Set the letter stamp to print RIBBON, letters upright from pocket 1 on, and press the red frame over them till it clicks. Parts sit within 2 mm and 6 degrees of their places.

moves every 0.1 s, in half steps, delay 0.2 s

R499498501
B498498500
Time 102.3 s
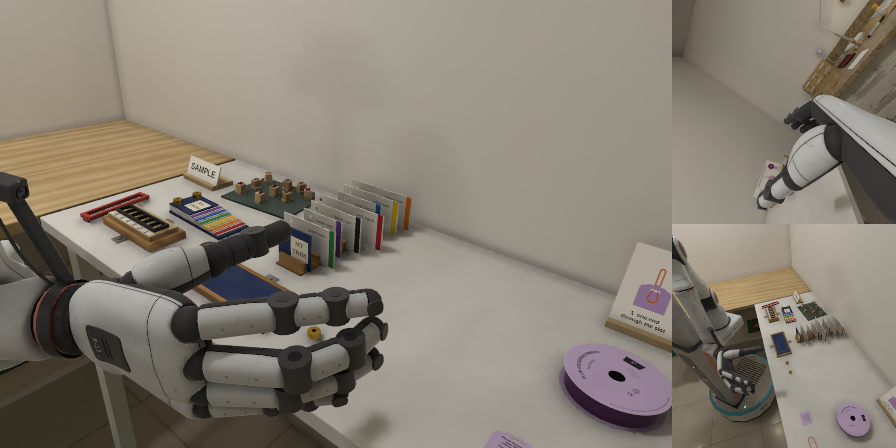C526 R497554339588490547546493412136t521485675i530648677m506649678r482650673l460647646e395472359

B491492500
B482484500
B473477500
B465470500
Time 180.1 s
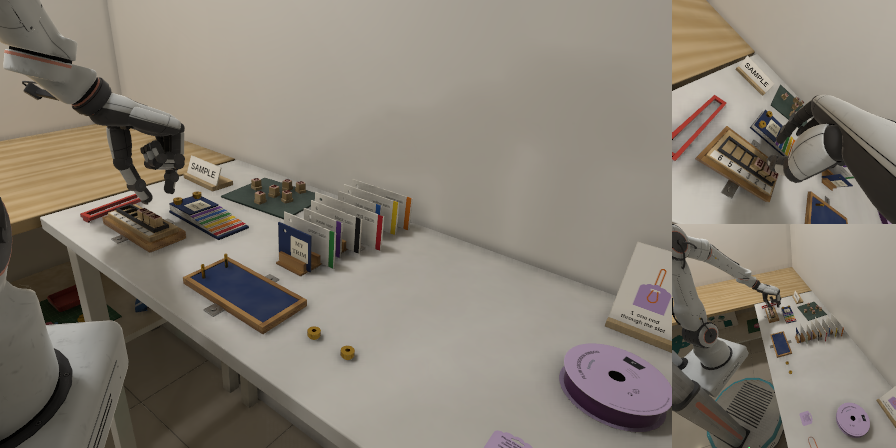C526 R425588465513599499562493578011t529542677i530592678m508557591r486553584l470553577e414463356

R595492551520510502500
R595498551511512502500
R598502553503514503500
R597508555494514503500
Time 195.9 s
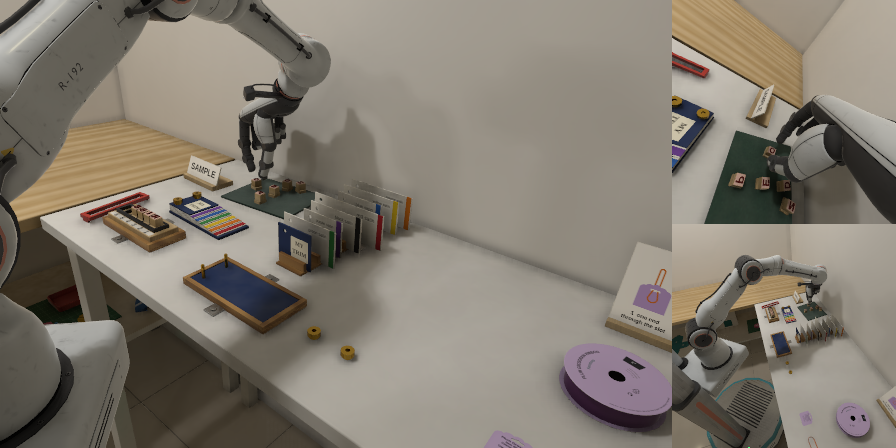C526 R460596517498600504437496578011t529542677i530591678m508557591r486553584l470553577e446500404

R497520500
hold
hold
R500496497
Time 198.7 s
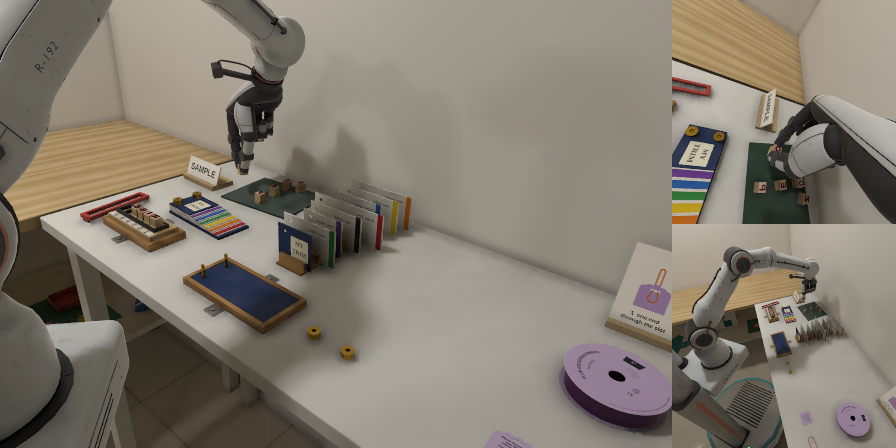C526 R451589508500599488457511589000t531549676i530582680m508557591r486553584l470553577e438487396

R465482456495532487500
R463484457497532489500
R463488460500534489500
R465492462501534490500
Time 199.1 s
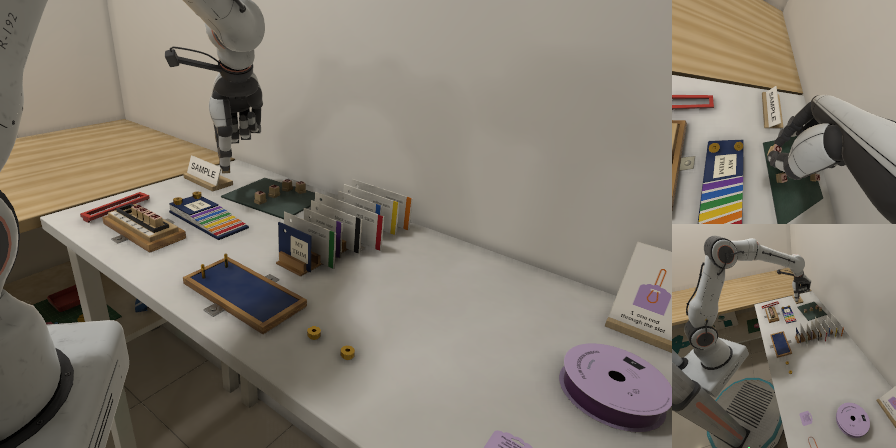C526 R444586498505599484481517597000t531549676i530582680m508557591r486553584l470553577e429476386

R466494463501532490500
R465496464500534489500
R462496464501534487500
R461498463502532486500
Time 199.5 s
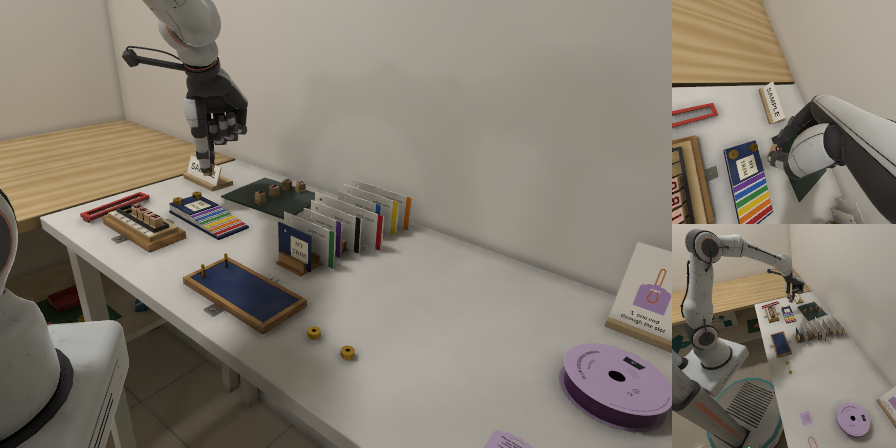C526 R437585490507598483508516598000t531549676i530582680m508557591r486553584l470553577e422470377

R462498462502532486500
R461498460504532484500
R456498459505530483500
R452500455508530480500
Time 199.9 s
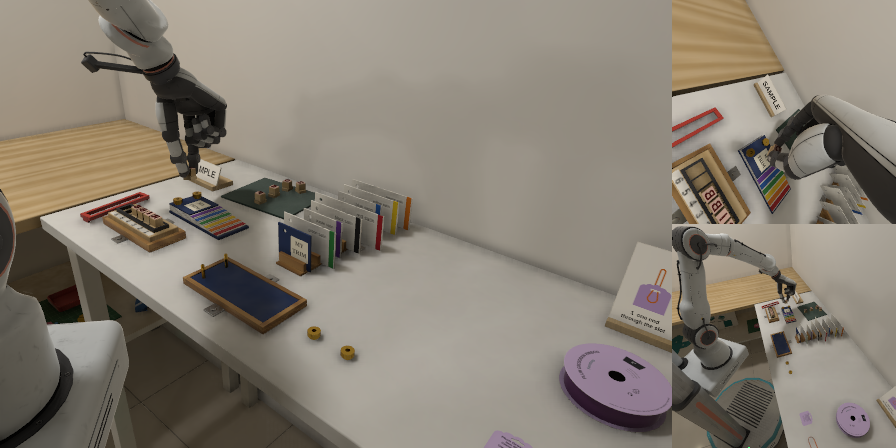C526 R430585483512598484530512595000t531549676i530582680m508557591r486553584l470553577e417467371

R450502453508528477500
R445502454512522476500
R442504457516516474500
R442506459522510477500
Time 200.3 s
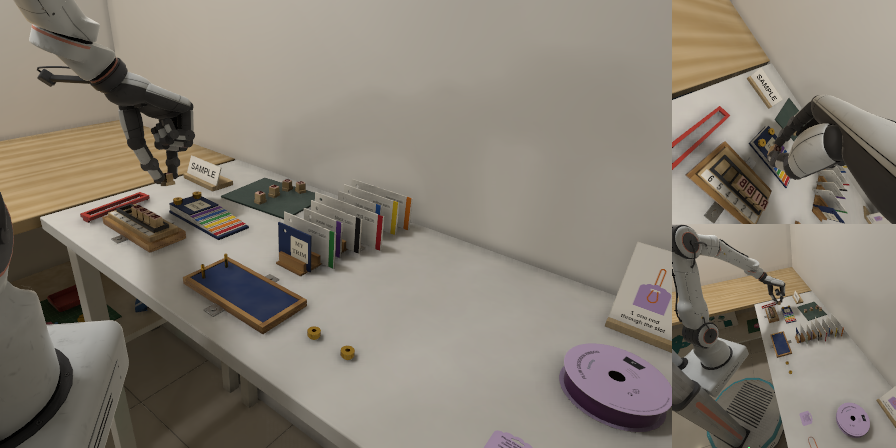C526 R418585473524596489552497585000t531549676i530582680m508557591r486553584l470553577e409466366

R445508468526504484500
R452512472529500489500
R460518476528498496500
R477532484517498499500
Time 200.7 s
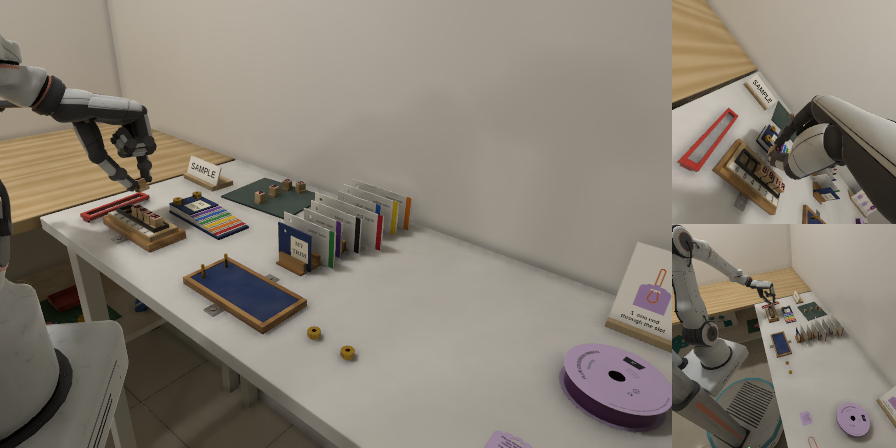C526 R408586468536593504554476581000t531549676i530582680m508557591r486553584l470553577e405465364

R491540492506500500500
R500530497
hold
R501498499
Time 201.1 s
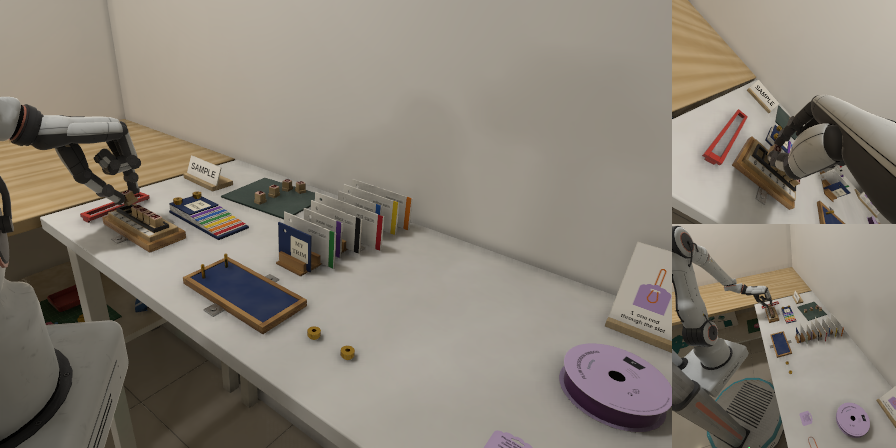C526 R404593465537592515553466578000t531549676i530582680m508557591r486553584l470553577e399467367

hold
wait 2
R503498500
hold
R503498500
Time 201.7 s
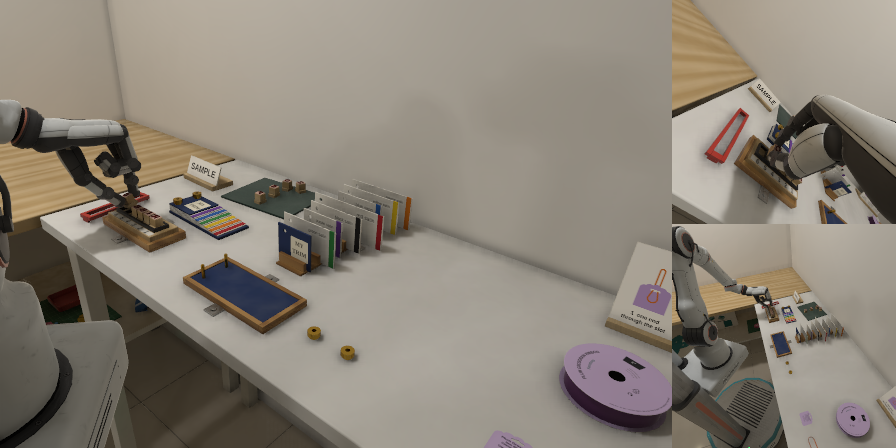C526 R404593465537592514553467578000t531549676i530582680m508557591r486553584l470553577e400467367

hold
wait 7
R507504493500496497500
R511510491501492496500
R508510491
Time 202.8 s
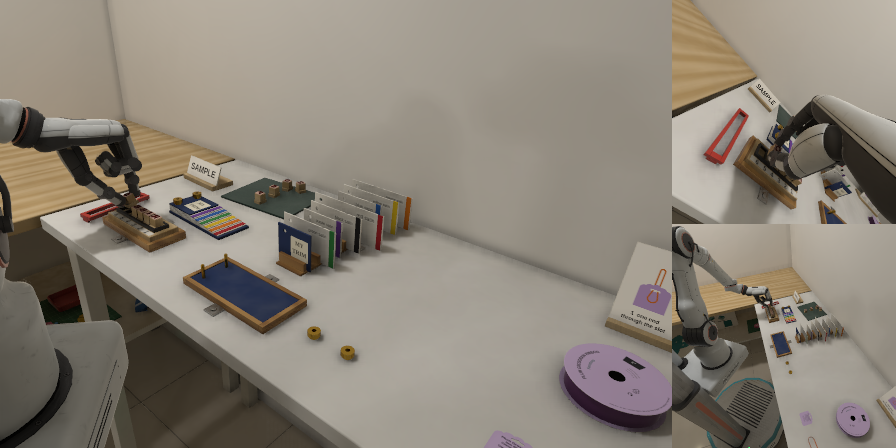C526 R404593466537592514553467578000t531549676i530582680m508557591r486553584l470553577e400467367

R504506496
R501504499
hold
R497500497
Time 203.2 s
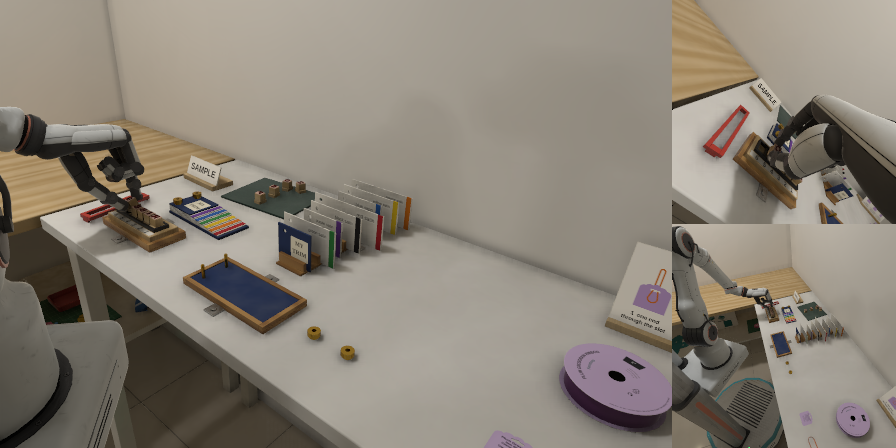C526 R405595465538591516550465579000t531549676i530582680m508557591r486553584l470553577e400467367

R494500497
R494500497500500503500
R496500499499500507500
R503502497499500516500
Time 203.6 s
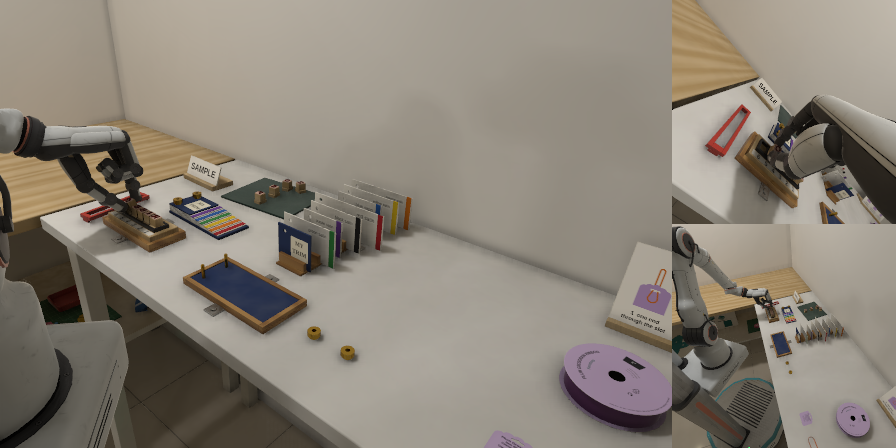C526 R404595464538591516550465579000t531549676i530582680m508557591r486553584l470553577e399468367

R513504498498500526500
R518504498498500528500t497500501
R518502498498500528500t496500502
R516504498499500524500t497503501
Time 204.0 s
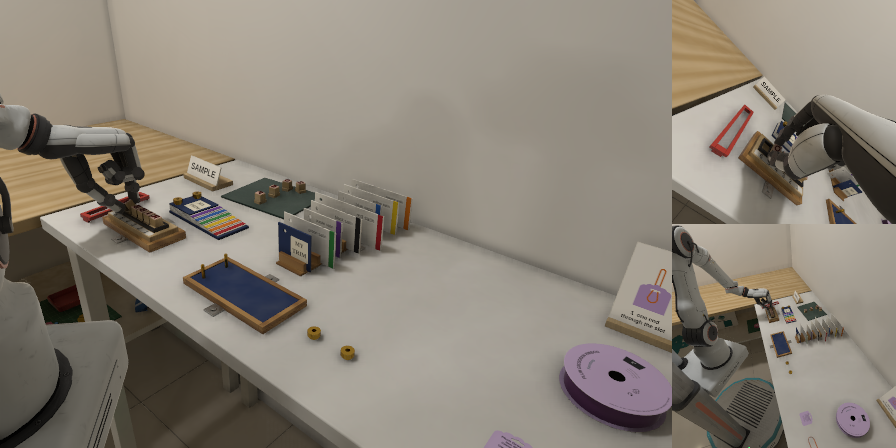C526 R405597464525596515554473580000t531549676i530582680m508557591r486553584l470553577e404465363

R514504500499500518500t499504500
Rt502506499
Rt502508497
Rt502506497
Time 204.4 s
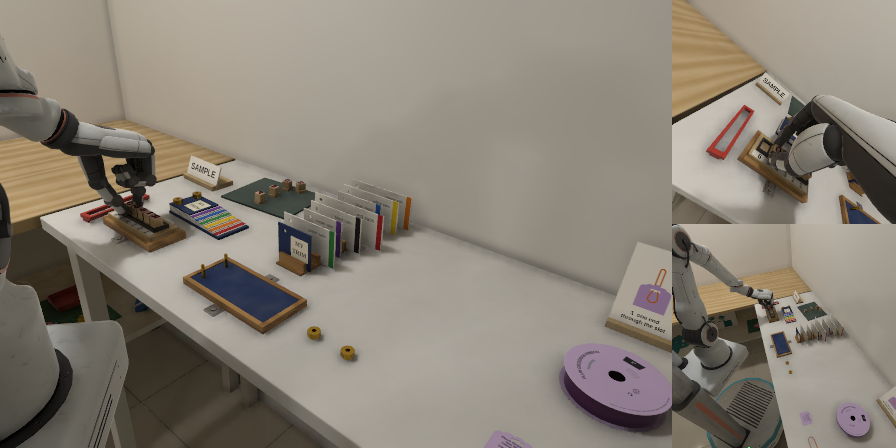C526 R406597464510599514557483580001t529547679i530581679m508557591r486553584l470553577e408464360

Rt502503498
Rt504495499i500504500
Rt504494499
Rt504492500i499504500
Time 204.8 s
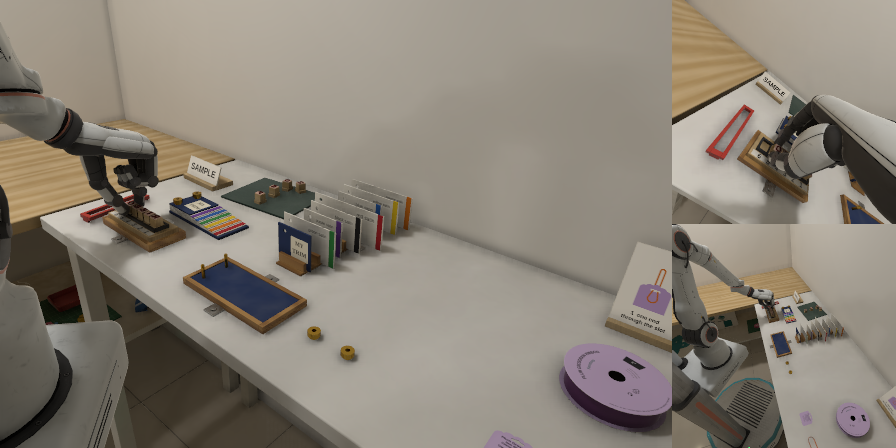C526 R407598464510599514557483580000t530548677i530582680m508557591r486553584l470553577e408464360

R501500499t500488501i500504501
Rt497495501i500504500
Rt496501500
Rt496506500i500504500
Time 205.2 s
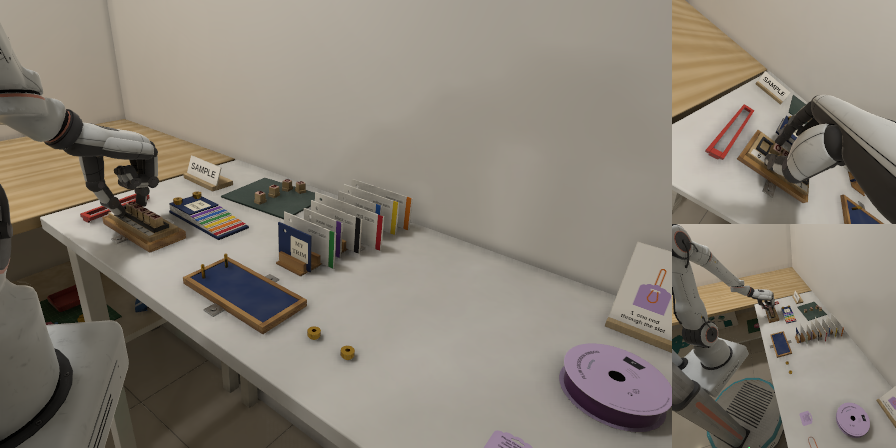C526 R407598464510599514557483580014t534537677i530587680m508557591r486553584l470553577e408464360

Rt497507500i500504500
Ri500504500
Rt499501500i500503500
Rt500499500i500501500
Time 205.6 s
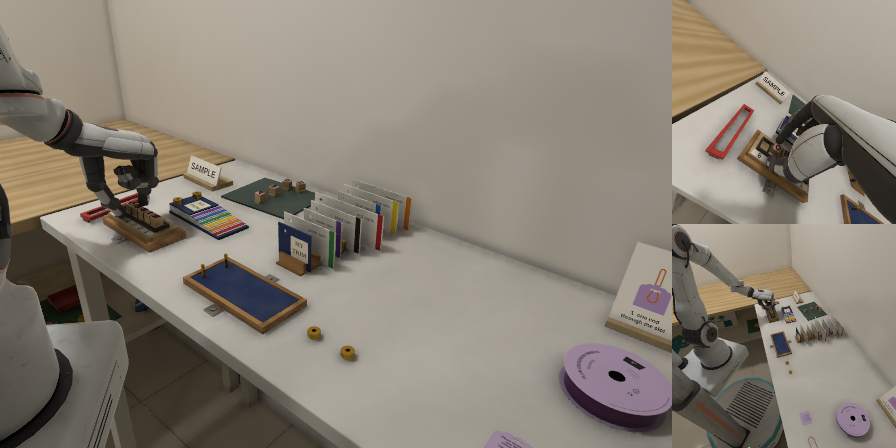C526 R407598464510598514557483580012t530541677i530591680m508557591r486553584l470553577e408464360

Rt501498499i500499499
Ri500499499
R501494499t501500500i500499499
R504474498t500501500i500499499
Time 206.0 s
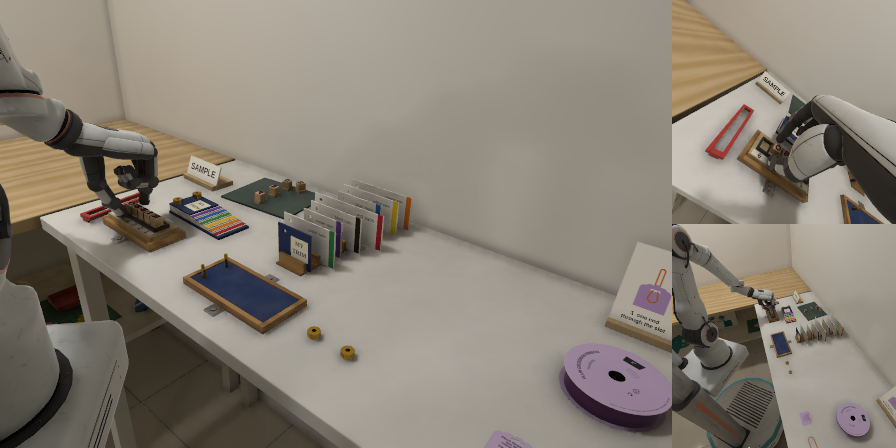C526 R407598464510598514557483580012t530541677i530593679m508557591r486553584l470553577e408464360

R510454498497498500500
R528450496486494498500
R547456497476490494500
R558464502472486495500
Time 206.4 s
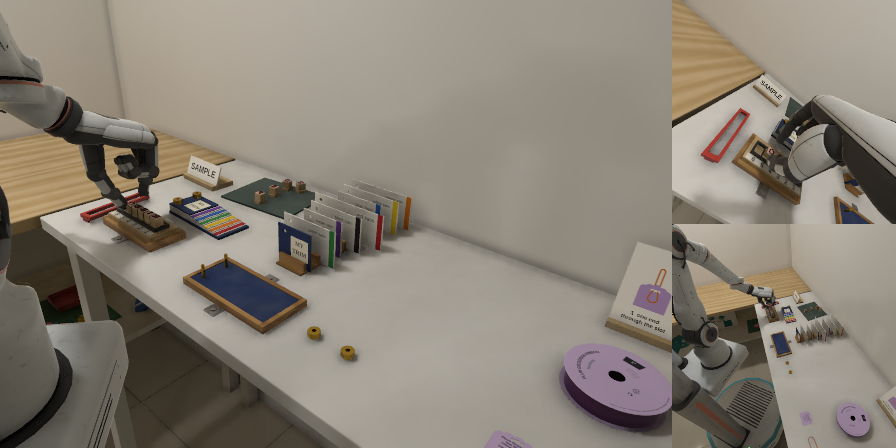C526 R409590464511599510556486582011t530542677i530591678m508557591r486553584l470553577e411462354

R561468505473484499500
R564474511473482502500
R566480521477480504500
R567488530479478505500
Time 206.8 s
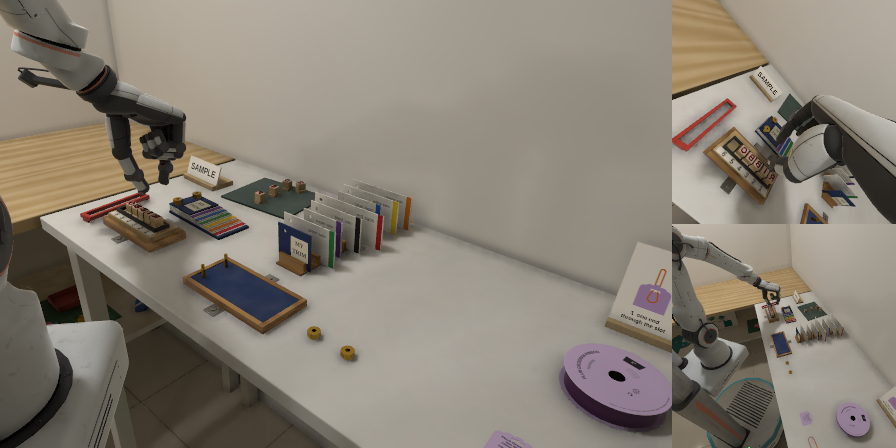C526 R421584464512599493547500588011t530542677i530591678m508557591r486553584l470553577e414462352

R566494535483474506500
R565498539488470507500
R565498539493468507500
R566498537499468504500
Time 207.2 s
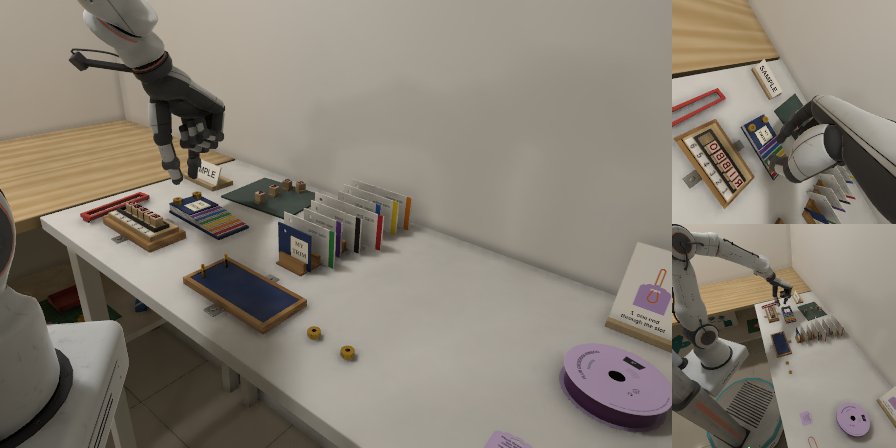C526 R436582471510597480527517595011t530542677i530591678m508557591r486553584l470553577e418464361

R563498535503466503500
R565500536509464503500
R563500535511464500500
R562500533514464497500
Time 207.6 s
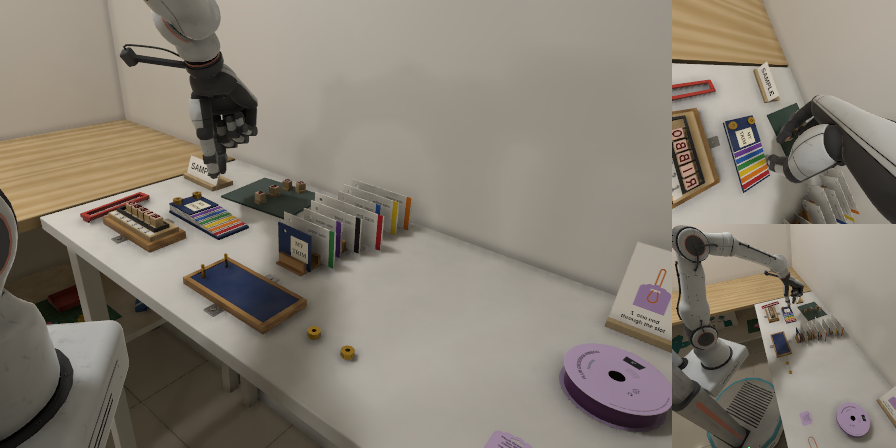C526 R450582480512598483502517598011t530542677i530591678m508557591r486553584l470553577e425467369

R559502536517466494500
R556508539518468492500
R554514542519468488500
R550518544519470485500
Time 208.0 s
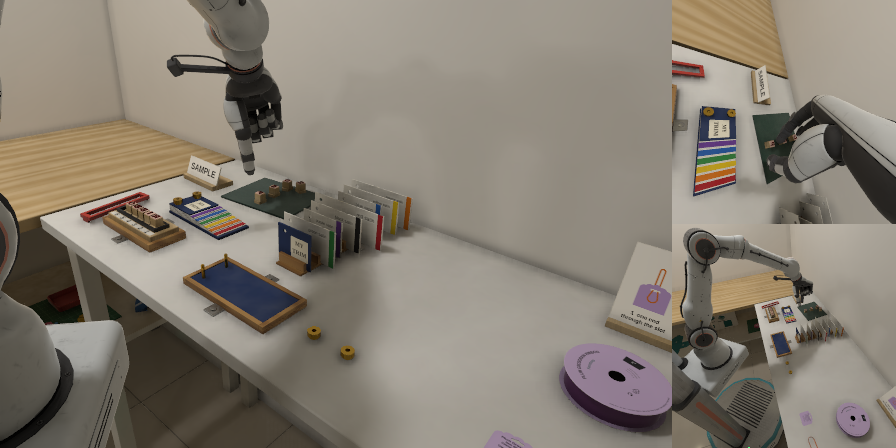C526 R463583488517598495480509598011t530542677i530591678m508557591r486553584l470553577e430469373

R548522548521470484500
R547524549519472482500
R545526551519474480500
R543526551519476477500
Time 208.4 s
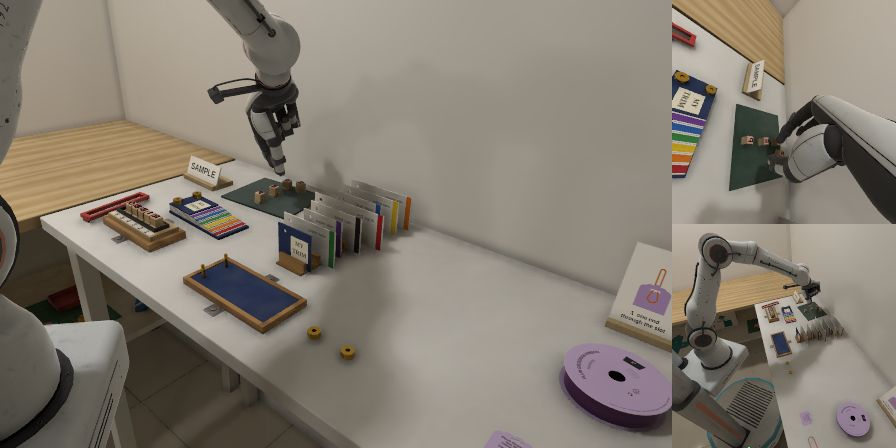C526 R475587500527595513459499591011t530542677i530591678m508557591r486553584l470553577e436474380

R535526541516480480500
R522526526511486486500
R509522514507492493500
R500514506504496496500
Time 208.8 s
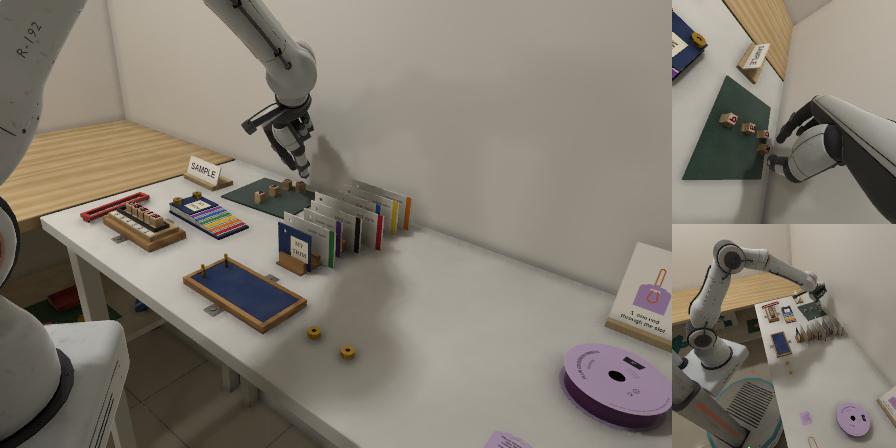C526 R485592511537588529445497583011t530542677i530591678m508557591r486553584l470553577e442481388

R499506501
hold
R499498499
hold
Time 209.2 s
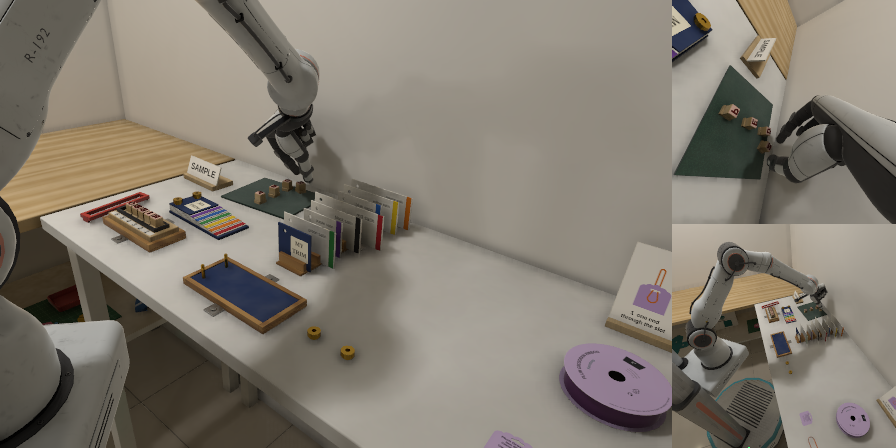C526 R486595513539587531442496582011t530542677i530591678m508557591r486553584l470553577e444484390

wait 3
R497498497
R496498496
hold
hold
R499498499
hold
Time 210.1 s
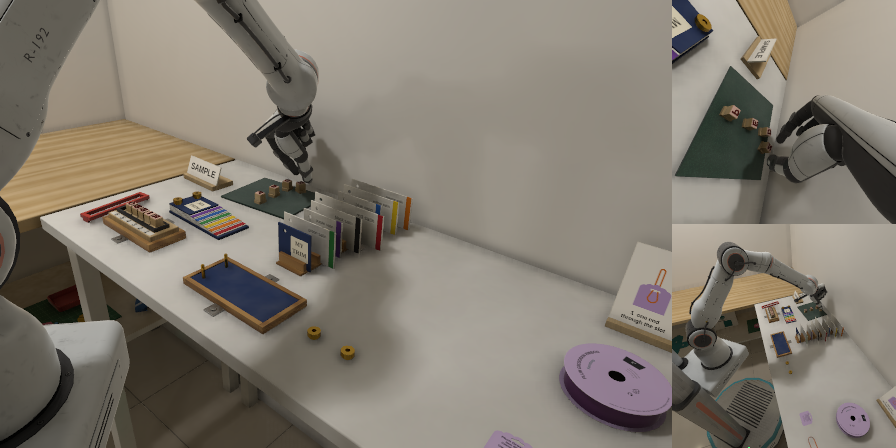C526 R485595513539587531442496582011t530542677i530591678m508557591r486553584l470553577e443484390

R497510503500498500500
R495522506500496500500
R495528506
R497520500
R498508496
R498502496
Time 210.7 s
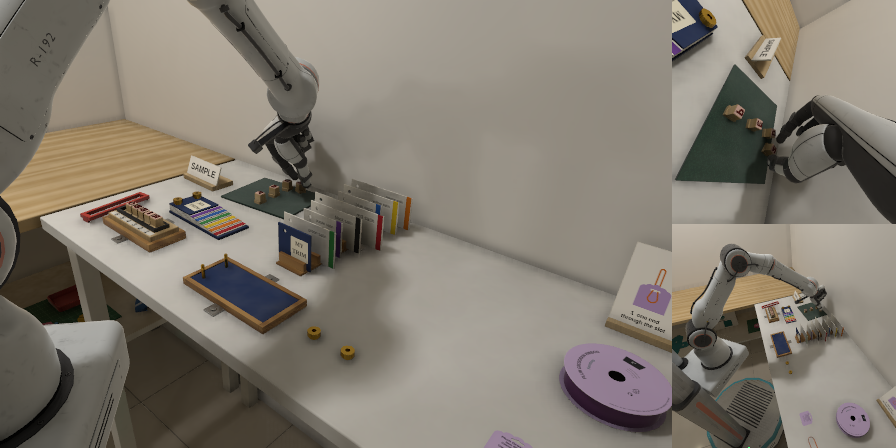C526 R484600514538587532441497581011t530542677i530592678m508557591r486553584l470553577e444486393

hold
hold
Rt499505500i500496500
Rt499507500i501496500
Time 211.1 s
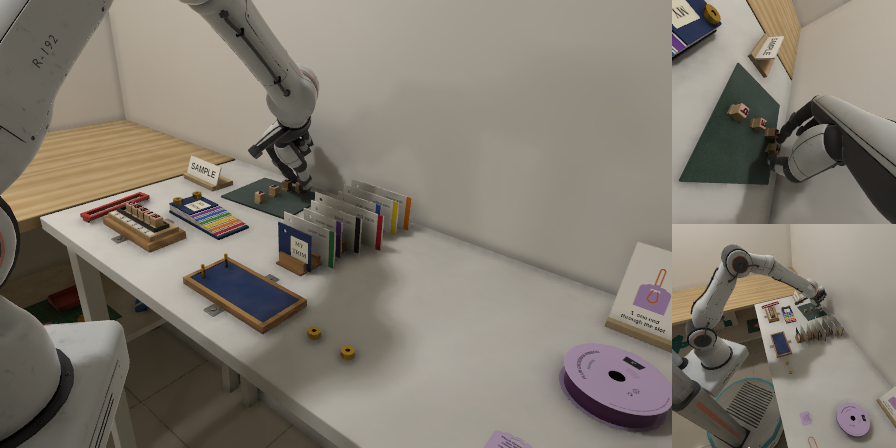C526 R484601514538587532441496581011t530542677i530591678m508557591r486553584l470553577e445486393

hold
Ri500496500
hold
Ri500496500
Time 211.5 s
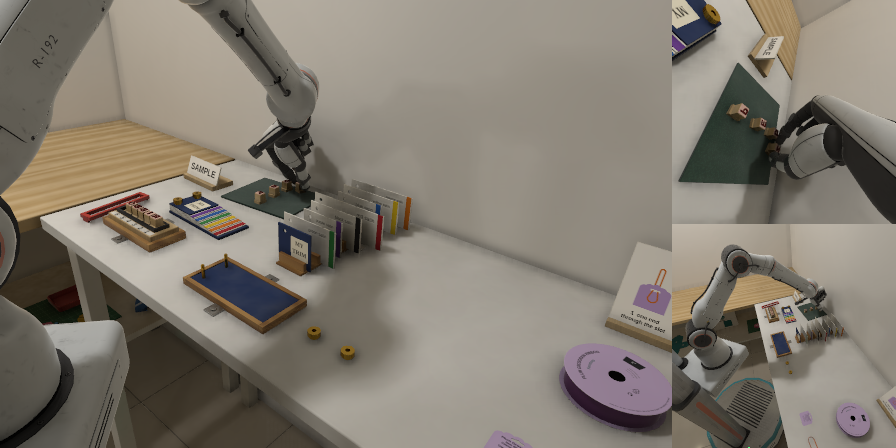C526 R484601514538587532441496581003t529549677i531588678m508557591r486553584l470553577e445486393

Ri500496500
hold
Rt500501501i499496500
Rt501502501
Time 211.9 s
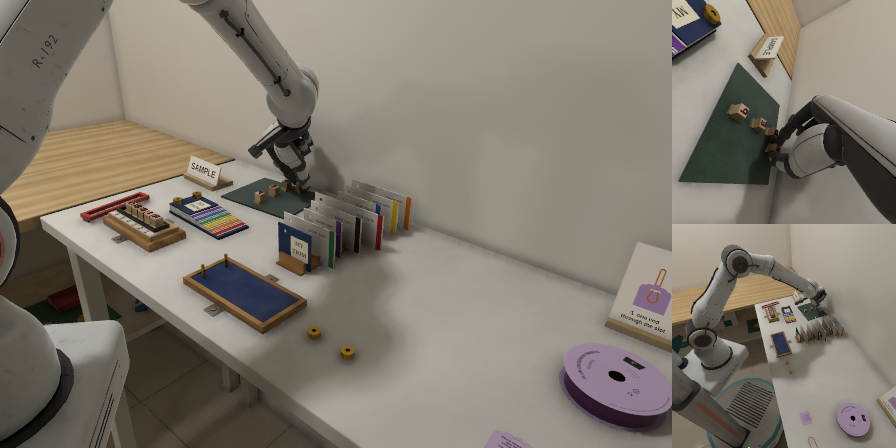C526 R484601514538587532441496581001t529548677i531583678m508557591r486553584l470553577e445486393

Rt501504500i499496500
Rt502505499
R499494499t502505498
R499474499t501503498i500495499
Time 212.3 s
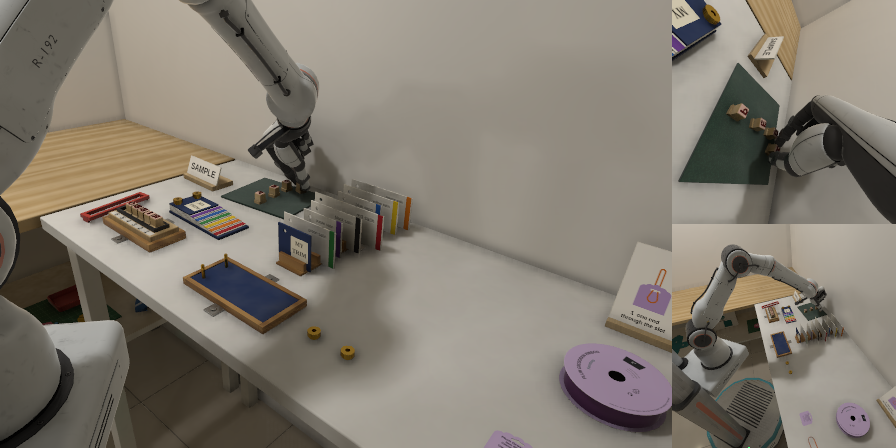C526 R484601514538587532441496581000t529548678i530582679m508557591r486553584l470553577e445486393

R496450496500500503500
R478440479495504511500
R459444462491508522500
R442450451485510527500
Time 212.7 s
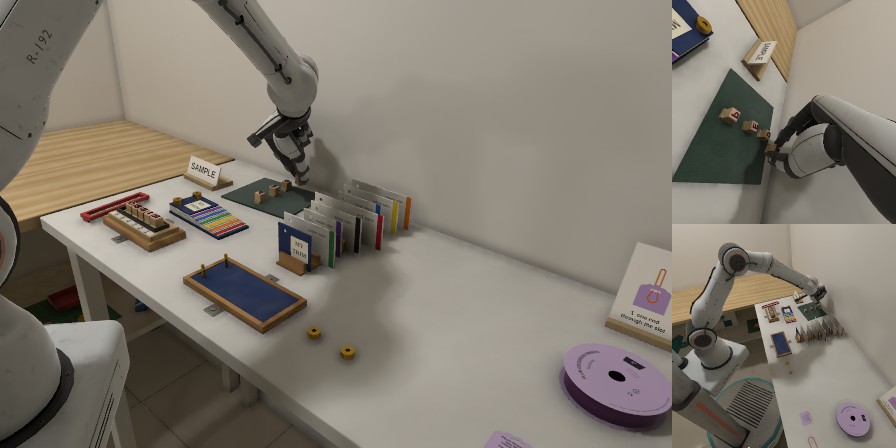C526 R482593512535588530442495581001t530548677i530581680m508557591r486553584l470553577e443483389

R432454444481510529500
R425464443480514528500
R419472443478518523500
R413482446475522518500
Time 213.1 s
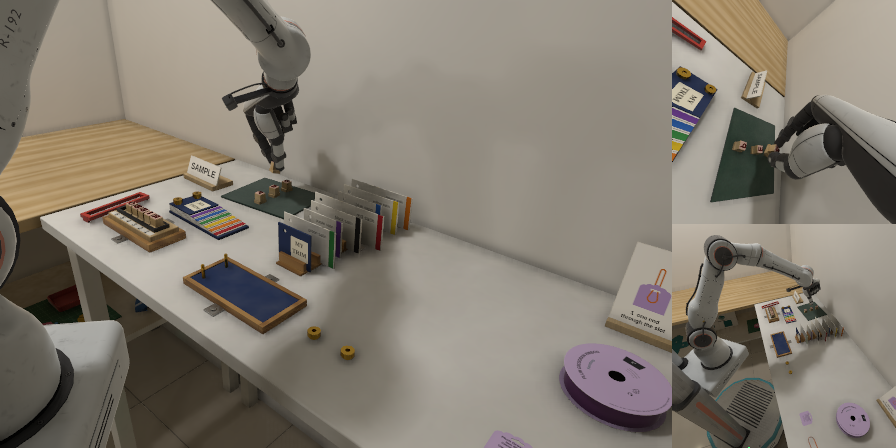C526 R468584501519597518450494586001t530547677i530581679m508557591r486553584l470553577e437475380

R412490450473526511500
R419496457473528505500
R425496463475528501500
R431498468479530496500
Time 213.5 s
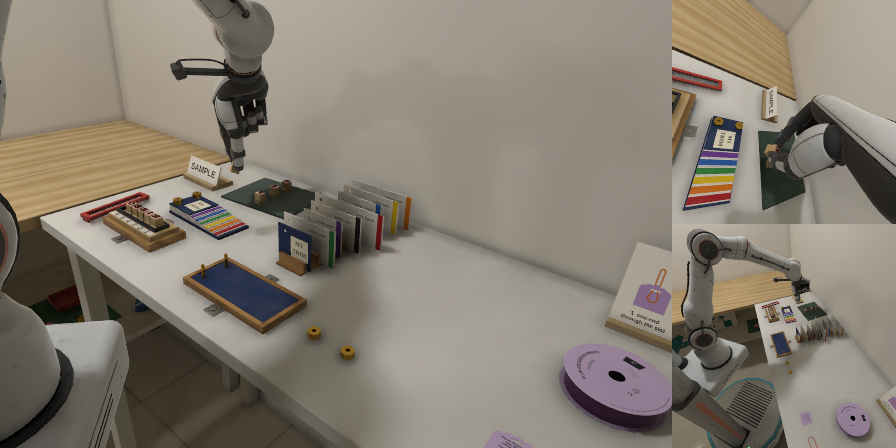C526 R449582489511599498467506594001t530547677i530581679m508557591r486553584l470553577e429469374

R435500470480530492500
R440498471481530491500
R444498475481530488500
R447500475481528485500
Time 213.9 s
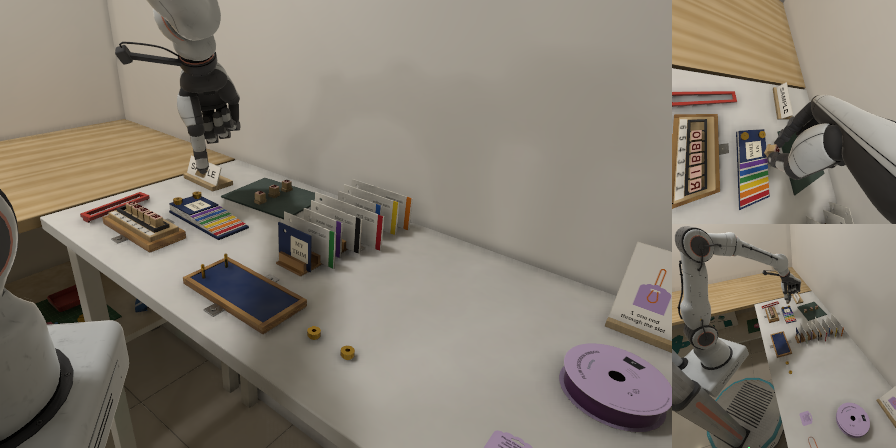C526 R435582482512597480490521597001t530547677i530581679m508557591r486553584l470553577e422467371

R447502478481528482500
R450502480484528479500
R453502483485526478500
R453504483486524474500
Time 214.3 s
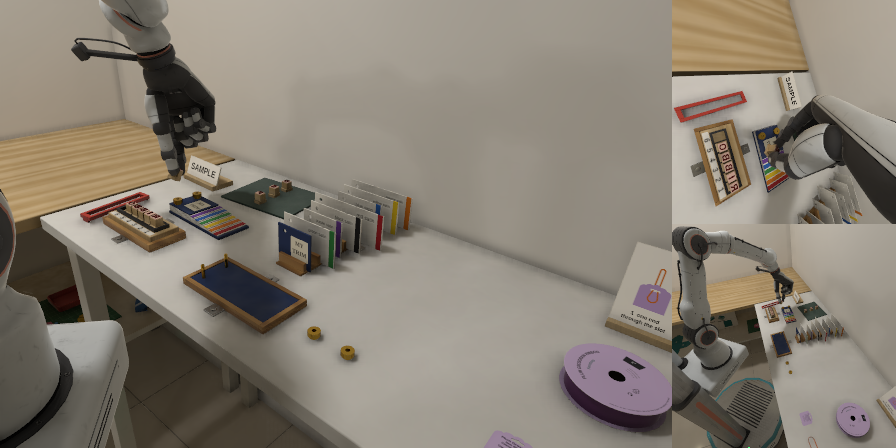C526 R425582476518592465515533593001t530547677i530581679m508557591r486553584l470553577e415468373

R451506485488522472500
R449508488491520469500
R450510489493518469500
R449514490499518466500
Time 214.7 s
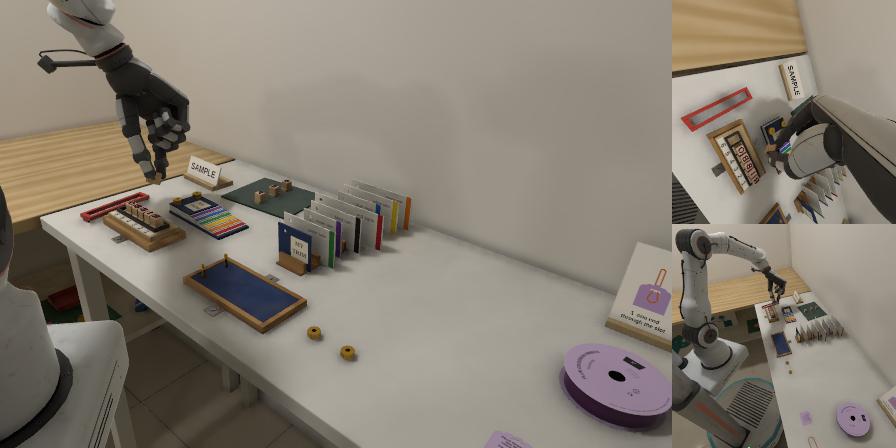C526 R416582473526585455535535587001t530547677i530581679m508557591r486553584l470553577e410471378

R450514492505516466500
R452516493509512467500
R456518494510508471500
R467530494508506480500
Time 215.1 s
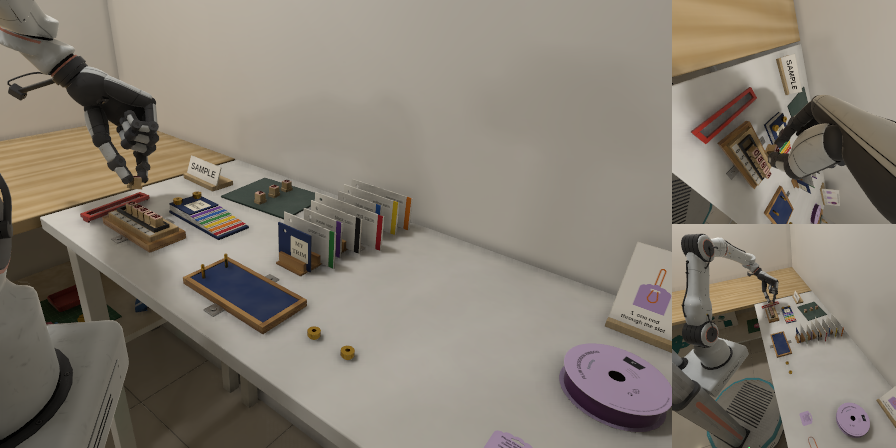C526 R405585471542578453555519581001t530547677i530581679m508557591r486553584l470553577e397478387

R481538496504504490500
R494530497
R500512497
hold
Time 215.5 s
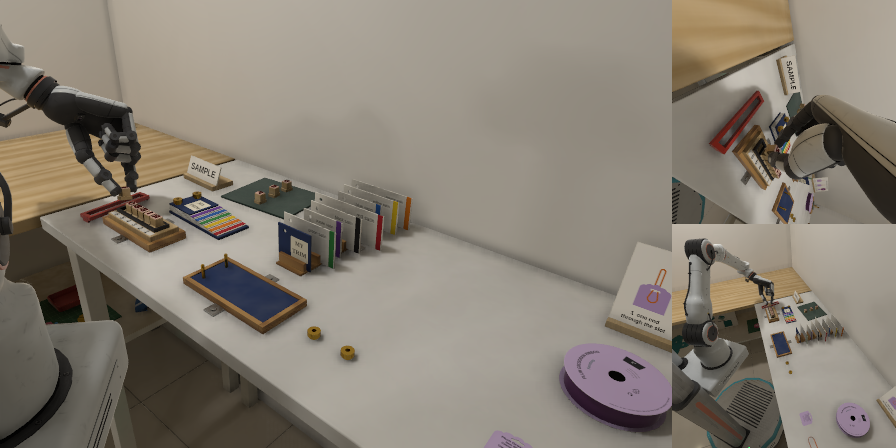C526 R400591471548575455559510580001t530547677i530581679m508557591r486553584l470553577e391483391

hold
hold
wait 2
R504498498
hold
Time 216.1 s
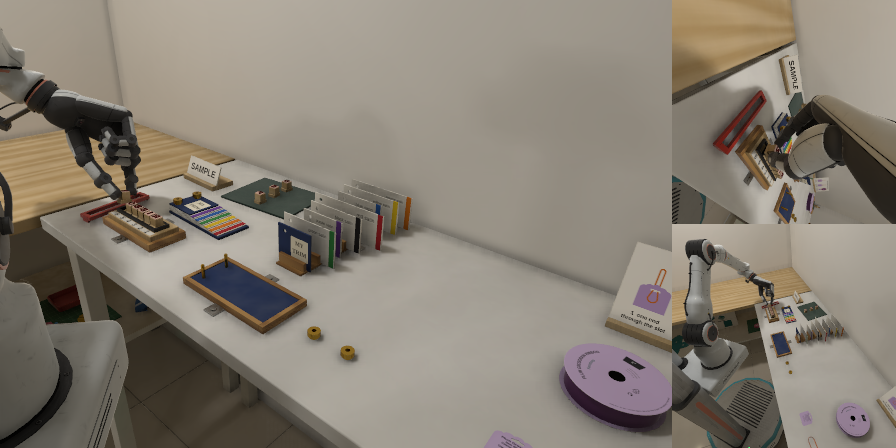C526 R400592471548575455559511580001t530547677i530581679m508557591r486553584l470553577e391483391

hold
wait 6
R510510498494502503500
R516520498490502505500
R514518500493502504500
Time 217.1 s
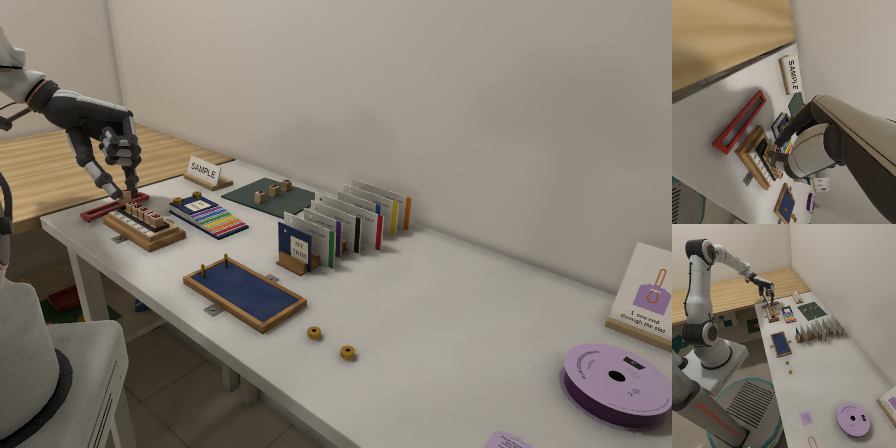C526 R401592471547575453559512580001t530547677i530581679m508557591r486553584l470553577e391484391

R506508497
R501502499
R501502499
R503502503
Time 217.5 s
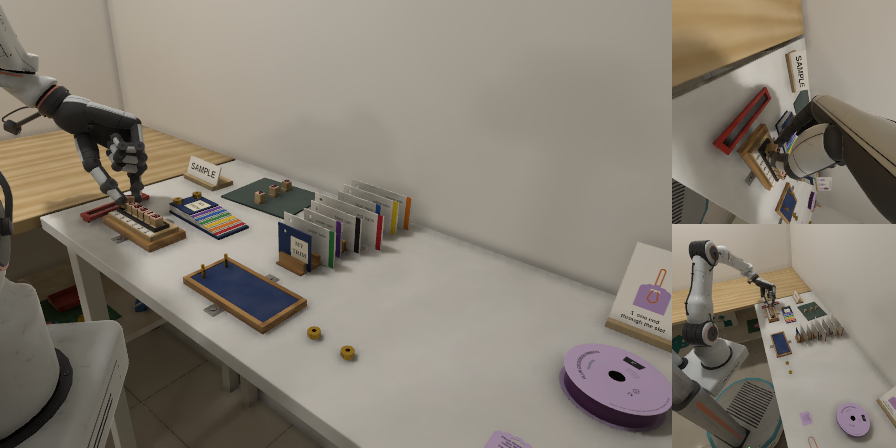C526 R403595471545574451560516579001t530547677i530581679m508557591r486553584l470553577e392485393

R503502506
R503500506503500500500
R503500503507500501500
R503500497516500501500t500505500
